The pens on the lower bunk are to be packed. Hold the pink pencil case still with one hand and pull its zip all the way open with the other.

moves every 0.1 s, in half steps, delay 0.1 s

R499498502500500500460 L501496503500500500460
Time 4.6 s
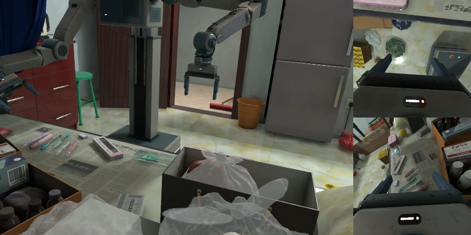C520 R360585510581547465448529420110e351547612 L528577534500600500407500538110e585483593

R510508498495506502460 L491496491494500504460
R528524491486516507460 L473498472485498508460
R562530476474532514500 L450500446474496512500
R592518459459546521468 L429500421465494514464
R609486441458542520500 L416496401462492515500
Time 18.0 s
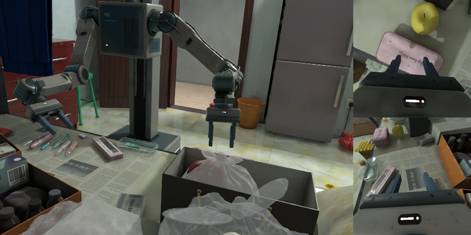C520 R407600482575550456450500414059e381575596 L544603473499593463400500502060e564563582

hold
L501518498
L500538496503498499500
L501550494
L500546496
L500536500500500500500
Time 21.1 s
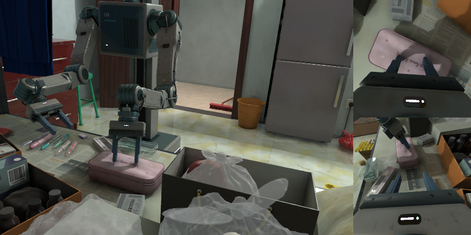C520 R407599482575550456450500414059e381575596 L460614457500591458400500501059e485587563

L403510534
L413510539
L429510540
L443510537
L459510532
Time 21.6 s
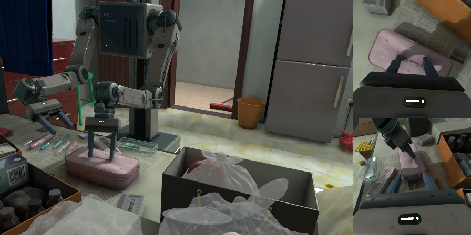C520 R407599482575550456450500414059e381575596 L441614463500590457400500501059e471590568

L469508528502502501500
R502502501 L477500525500506504500
R505506498 L480488528501512507500
R508510497 L479476550503518512500
R511510496 L474468574502524514500
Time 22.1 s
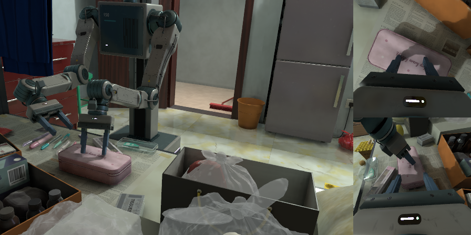C520 R407601482575550456450500414059e381574596 L435613469496590458400498506060e470593573

R513512495 L469472594501526516500
R513514495 L465482603502524514500
R514516493 L464496605504524515500
R511516494 L465506598503526517500
R511512496 L472514573501524516500
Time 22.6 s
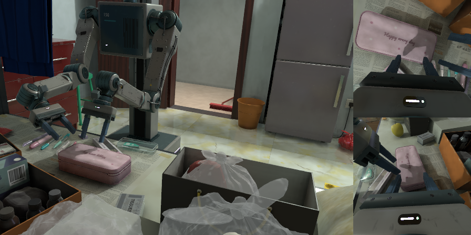C520 R410604480575550456450500414059e381572594 L428609490478590462404486524060e471601587

R508508497 L482516544501520512500
R505504498 L490512522501512507500
hold
R499498502501500498500 L498500504
hold
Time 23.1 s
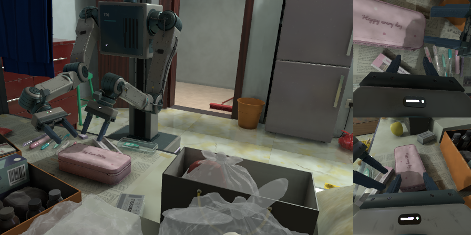C520 R412606479575550456450500414059e381571593 L425612497467588465408479534060e473604592

hold
R506510501 L494514499500500500476
R512520497 L490530498
R515528496499500502500 L487538494
R511528494 L486534491500502500500
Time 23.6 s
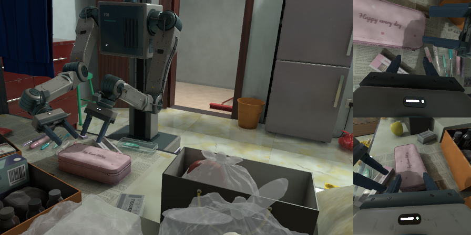C520 R413609479575550457450501414059e381570592 L424616497467588466408479534056e473604593

R507526499 L487528490
R504522500 L487524490
R502518501 L490514489
R501516503 L492508489
hold
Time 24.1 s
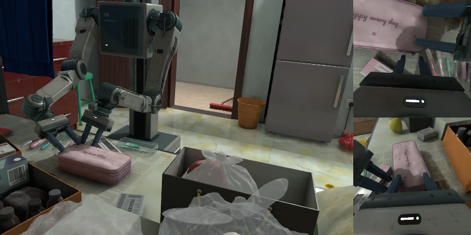C520 R415613478575549456450500414060e380566590 L421621495467588466409479535036e472603592

hold
R498516504
L500500500
hold
R501516503
hold
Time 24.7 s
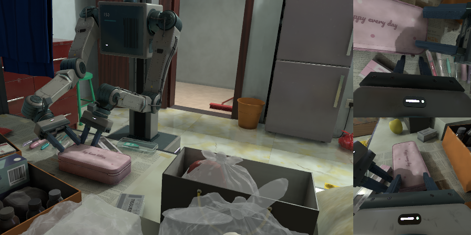C520 R414613478576549456450501414060e380566590 L421622494467588466409479535036e471603592

L501502498
hold
L501502498
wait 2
L500500500500500500472
hold
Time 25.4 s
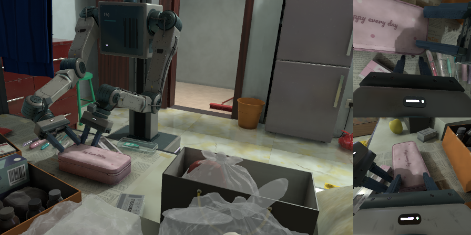C520 R414613478576549456450501414060e380566589 L421622494467588466409479535036e472603592

hold
hold
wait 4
L503500499
L509500495
L522500490
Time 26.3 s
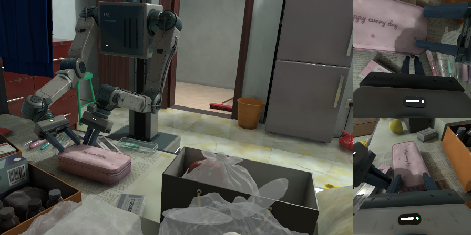C520 R414613478576549456450501414060e380566589 L421622494467588466409479535012e472603591

L538500485
L554500479
L565500475
L571500471
L573500470
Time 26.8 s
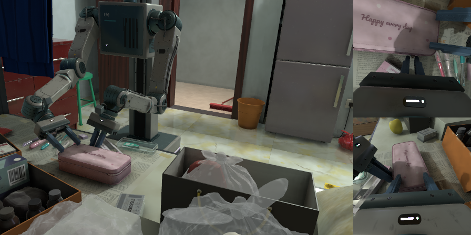C520 R414613478576549456450501414060e380566589 L431622490467588466409479535012e483603587

L575500471
L575500471
L575500471
L575500471
L573500470
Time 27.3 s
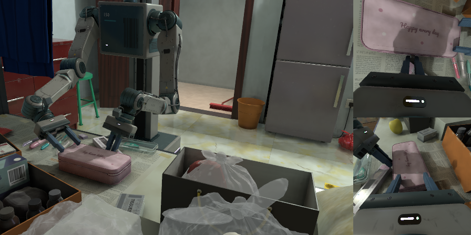C520 R414613477576549456450501414060e380566589 L448622483467588466409479535011e499600582

L568500472
L560500475
L551500480
L541500484
L527500489
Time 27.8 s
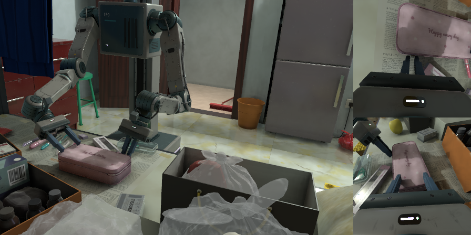C520 R414613477576549456450501414060e380566589 L462622478467588466409479535011e510597579

L517500492
hold
hold
R500516504
hold
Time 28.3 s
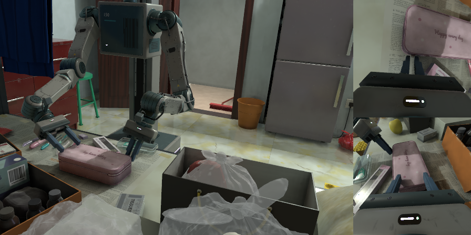C520 R414613477576549456450501414060e380566589 L464622477466588466409479536011e511596578

hold
L500498500501500498540
L497498501501500498540
R500514504 L497498501500500500540
L496498503500498500540
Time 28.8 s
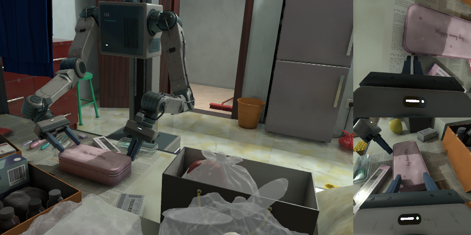C520 R414613477576549456450501414060e380566589 L465622477467588466409479535027e511596578

R499506506 L501486507499496497522
R496496509 L506470511499490493500
R488478512 L506442511499480488500
R480458515 L497420507497472483500
R474442519 L468420494498470481500
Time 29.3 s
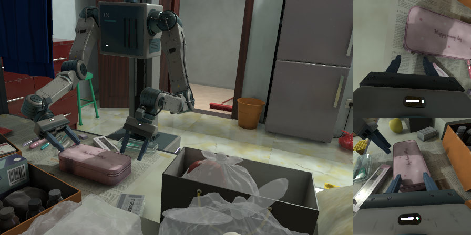C520 R413611478575550457450501414059e381570592 L466616478474589463405483528059e509596578

R470440521 L439436478498470481500
R468442521 L417462466499474484500
R468446521 L408482461500478487500
R468444522 L403496461499484488500
R468446522 L406502465498486490500
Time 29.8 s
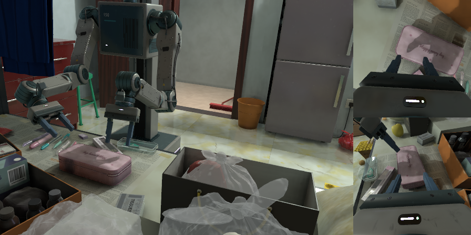C520 R406599483575550456449500414059e381575596 L451606472493591459400496508059e482593571

R474456519 L420504472
R481468513 L443504480498494495500
R489482508 L467504489
L486500496
hold
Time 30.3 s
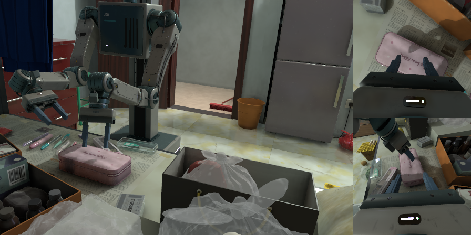C520 R402592486575550456450500414059e379577598 L437608467499591458400500502059e468589569

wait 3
L501496503
R502496501
hold
L501496503
hold
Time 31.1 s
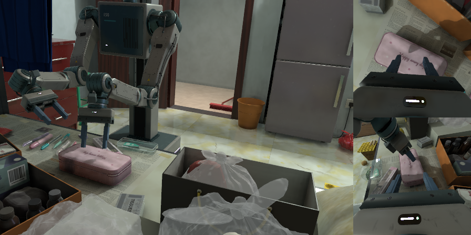C520 R402592485575550456450500414059e379577597 L437607467499591458400500502059e469589569

hold
L499510502
L499524502499498502500
L499532502
L499530502
L499524502
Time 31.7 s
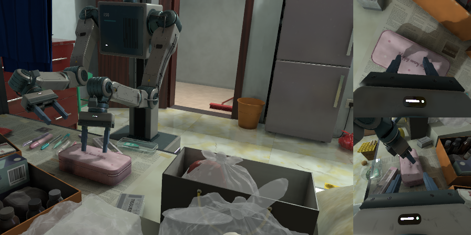C520 R402592485575550456450500414059e379577597 L437613467499591458400500501059e469591570

L500518500
L506510496
L516510490
L531510481
L544510472
